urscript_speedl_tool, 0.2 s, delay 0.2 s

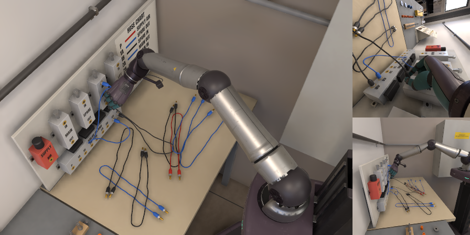R -255 1088 870, -60 78 18, -29 0 -96, 0, tips 21 38 124, 16 59 126, 7 45 62, -10 44 56, -22 42 51. Base. Camera 1280, 0 80 59, 100 0 0

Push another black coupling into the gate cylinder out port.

speedl(in_tool([0.000, 0.000, 0.000, 0.00, 0.00, 0.00]), a=5)
rq_move(255)
set_thumb([0.000, 0.000, 0.000])
set_index([0.000, 0.000, 0.000])
set_middle([0.000, 0.000, 0.000])
set_ring([0.000, 0.000, 0.000])
set_little([0.000, 0.000, 0.000])
set_base([0.000, 0.000, 0.00])
